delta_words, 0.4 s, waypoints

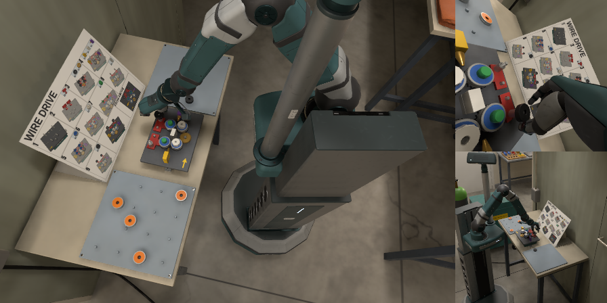R -213 871 515, -6 96 28, -98 0 -21, 25, tips 11 18 125, 15 71 125, 7 44 74. Base. Camera 1827, 4 92 39, 100 -5 0

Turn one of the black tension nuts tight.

R right 23 near 23 ccw 2 close 8t507508499i500500500m500500500 B500500500
